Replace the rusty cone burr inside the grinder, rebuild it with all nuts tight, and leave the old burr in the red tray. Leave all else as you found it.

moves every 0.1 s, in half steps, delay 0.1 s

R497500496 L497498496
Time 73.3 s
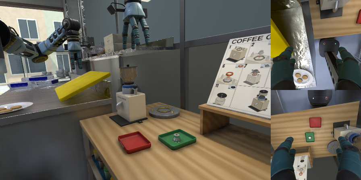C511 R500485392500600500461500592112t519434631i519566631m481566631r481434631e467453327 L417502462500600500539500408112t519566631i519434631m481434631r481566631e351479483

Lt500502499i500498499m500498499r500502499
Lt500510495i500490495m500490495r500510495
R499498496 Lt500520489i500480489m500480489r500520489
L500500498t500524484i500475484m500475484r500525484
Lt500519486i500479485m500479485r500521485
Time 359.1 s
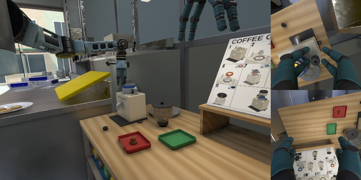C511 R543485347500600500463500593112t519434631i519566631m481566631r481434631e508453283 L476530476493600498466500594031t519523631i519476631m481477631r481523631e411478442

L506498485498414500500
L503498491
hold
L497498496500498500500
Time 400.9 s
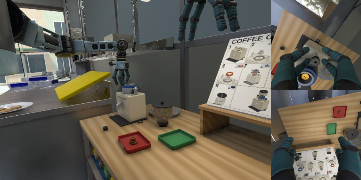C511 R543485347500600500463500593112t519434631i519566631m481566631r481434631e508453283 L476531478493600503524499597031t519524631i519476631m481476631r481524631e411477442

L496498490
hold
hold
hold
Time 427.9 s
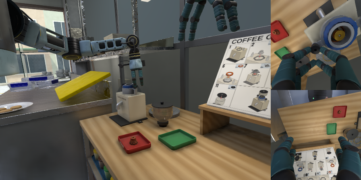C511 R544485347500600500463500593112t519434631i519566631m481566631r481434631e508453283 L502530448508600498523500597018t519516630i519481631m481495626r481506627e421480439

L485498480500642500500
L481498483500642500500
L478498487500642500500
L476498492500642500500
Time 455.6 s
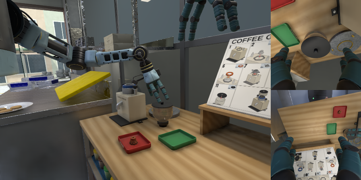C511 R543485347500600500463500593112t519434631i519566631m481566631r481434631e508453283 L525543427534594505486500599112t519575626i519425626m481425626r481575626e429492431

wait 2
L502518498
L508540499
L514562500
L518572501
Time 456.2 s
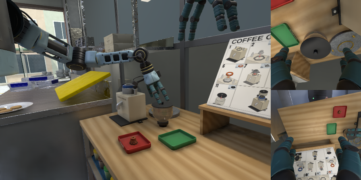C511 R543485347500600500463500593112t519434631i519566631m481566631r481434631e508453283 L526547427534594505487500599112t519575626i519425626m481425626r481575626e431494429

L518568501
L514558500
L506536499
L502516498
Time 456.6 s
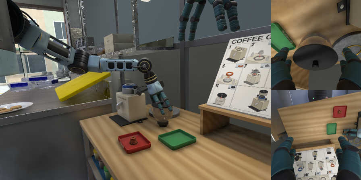C511 R544485347500600500463500593112t519434631i519566631m481566631r481434631e508453283 L529559428534594505487500599112t519575626i519425626m481425626r481575626e434497425

hold
hold
hold
Lt500489505i500513505m500513505r500489505
hold
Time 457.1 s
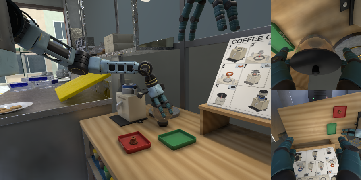C511 R544485347500600500463500593112t519434631i519566631m481566631r481434631e508453283 L529560428534594505487500599112t519573627i519427627m481427627r481574626e434498425

Lt500490504
Lt500489502i500510502m500510502r500492503
Lt500486501i500514501m500514501r500485501
hold
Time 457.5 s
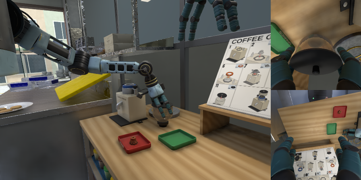C511 R543485347500600500463500593112t519434631i519566631m481566631r481434631e508453283 L529560428534594505487500599100t519558631i519441631m481441631r481562631e434498425

Lt500500501i500502501m500503501r500497501
Lt500497502i500509503m500511503r500490504
Lt500490503i500519504m500522504r500479505
Lt500485502i500524502m500527503r500473504
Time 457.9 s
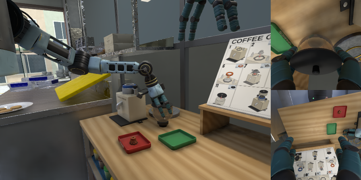C511 R543485347500600500463500593112t519434631i519566631m481566631r481434631e508453283 L529560428534594505487500599090t519553633i519447633m481444632r481558632e434498425

L498488500500498500500m500527502
L498466500m500526502
L496428501500494500500
L490390504500490500500
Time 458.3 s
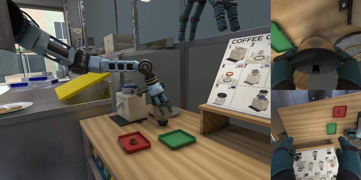C511 R544485347500600500463500593112t519434631i519566631m481566631r481434631e508453283 L529555428534594505485500599089t519553633i519448633m481445632r481557632e434496426

L483360509500486500500
L473346519500482502500
L461344533498480502500
L445352546498480502500
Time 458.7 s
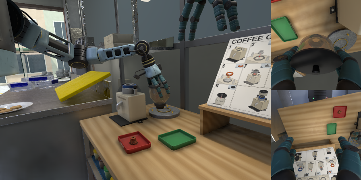C511 R544485347500600500463500593112t519434631i519566631m481566631r481434631e508453283 L524527432533594509474500596089t519553633i519448633m481445632r481557632e431488432

L431364560500480500500
L416376571500480500500
L404394583500480502500
L393414591498480502500
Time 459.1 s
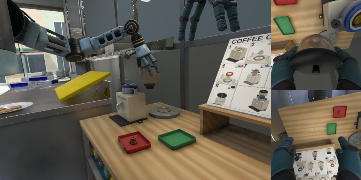C511 R543485347500600500463500593112t519434631i519566631m481566631r481434631e508453283 L510507445532594513462500593089t519553633i519448633m481445632r481557632e421480439

L388444596500480502500
L388476596500480500500
L406506578500482500500
L435530551500486500500
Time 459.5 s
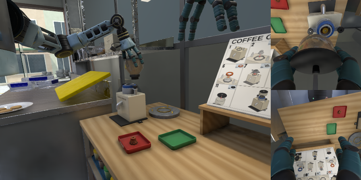C511 R543484347500600500463500593112t519434631i519566631m481566631r481434631e508453283 L492504461531594516452501588089t519553633i519448633m481445632r481557632e404475443

L465534524500490502500
hold
L496508501
hold
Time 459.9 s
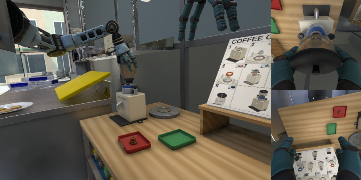C511 R544485347500600500463500593112t519434631i519566631m481566631r481434631e508453283 L489508463529594517449500586089t519553633i519448633m481445632r481557632e399475443

hold
hold
L497498496
L497500494
L497502494
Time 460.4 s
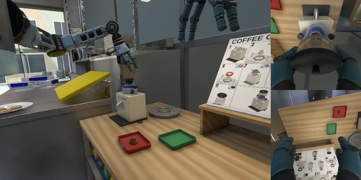C511 R543485347500600500463500593112t519434631i519566631m481566631r481434631e508453283 L489508463529594517449500586089t519553633i519448633m481445632r481557632e399475443

L497506494
L497510496
L497512496
L497512496
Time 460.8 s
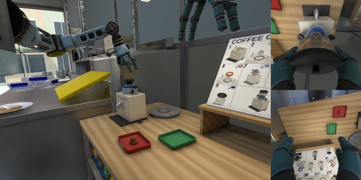C511 R543485347500600500463500593112t519434631i519566631m481566631r481434631e508453283 L489510463529594517449500586089t519553633i519448633m481445632r481557632e398475443

L497510496
L497510496i501520501m501527502
L499510496
L499510496
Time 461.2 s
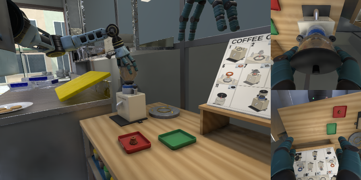C511 R543485347500600500463500593112t519434631i519566631m481566631r481434631e508453283 L489512463529594517449500586089t519553633i519448633m481445632r481557632e398475443

hold
hold
hold
hold
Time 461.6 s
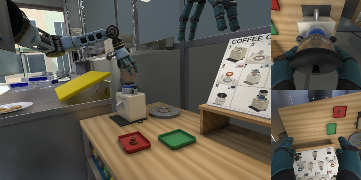C511 R543485347500600500463500593112t519434631i519566631m481566631r481434631e508453283 L489513463529594517449500586089t519553633i519448633m481445632r481557632e398476443

L498500498t499489501i501517501m501523502r501478503
Lt500496501i500507501m500509502r500491502
Lt500501500i500499500m500499500r500501500
Lt500503500i500497500m500497500r500503500
Lt500505501i500496501m500496501r500504501
Lt500517496i500483496m500486496r500514495
Lt500519494i500480494m500484495r500516493
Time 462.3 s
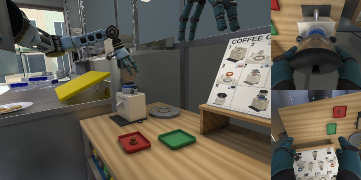C511 R543485347500600500463500593112t519434631i519566631m481566631r481434631e508453283 L489513463529594517449500586104t519561633i519441633m481437631r481564631e398475443

Lt500517493i500481492m500485494r500515492
Lt500506497i500492496m500494498r500504498
Lt500500499i500499499m500500499r500499501
Lt500497501m500503501
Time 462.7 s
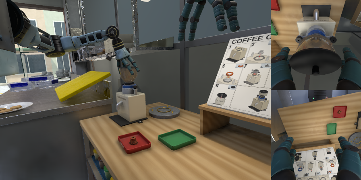C511 R543485347500600500463500593112t519434631i519566631m481566631r481434631e508453283 L489513463529594517449500586112t519575627i519425626m481424626r481576625e398476443

Lr500498501
L497496496m500501500
L495480495r500499500
L489458492
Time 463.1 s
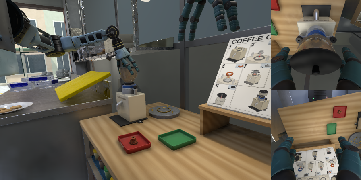C511 R543485347500600500463500593112t519434631i519566631m481566631r481434631e508453283 L488512463529594517449500586112t519573627i519426627m481427627r481573627e398475443

L482428487
L473404482
L457396473
L439400463
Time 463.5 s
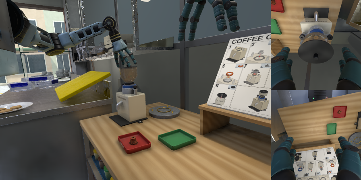C511 R543485347500600500463500593112t519434631i519566631m481566631r481434631e508453283 L484498460530594518449500586112t519573628i519426627m481427627r481573627e396472443

L412424446500500500500
L385448432
L370470422e360420460
L365482421
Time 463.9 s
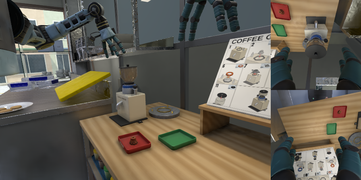C511 R543485347500600500463500593112t519434631i519566631m481566631r481434631e508453283 L464487448530593519449499586112t519573628i519427627m481427627r481573627e377461440

L387490431
L417494449
L452498469
hold
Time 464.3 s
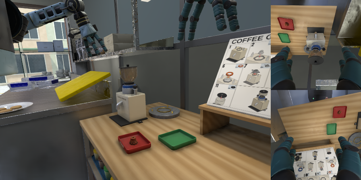C511 R543484347500600500463500593112t519434631i519566631m481566631r481434631e508453283 L451486440530593519449499586112t519573628i519427627m481427627r481573627e360452430

hold
hold
hold
hold
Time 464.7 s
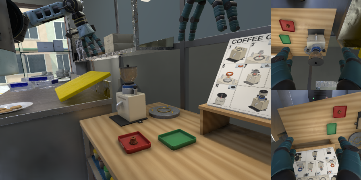C511 R543485347500600500463500593112t519434631i519566631m481566631r481434631e508453283 L450487440530594518449500586112t519573628i519427627m481427627r481573627e359452429

hold
hold
hold
hold
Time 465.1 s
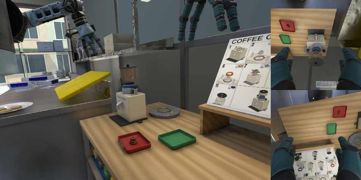C511 R543485347500600500463500593112t519434631i519566631m481566631r481434631e508453283 L450487440530594517449500586112t519573628i519427627m481427627r481573627e359452429

hold
hold
hold
hold
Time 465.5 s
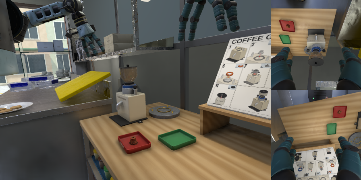C511 R543485347500600500463500593112t519434631i519566631m481566631r481434631e508453283 L450487440530594517449500586112t519573628i519427627m481427627r481573627e359452429

done
